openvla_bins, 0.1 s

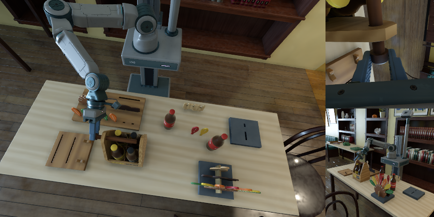R -287 115 675, -13 98 18, -2 18 -98, 26. Base. Camera 887, 7 -45 -89

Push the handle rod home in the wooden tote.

128 129 128 128 128 128 1 128 128 128
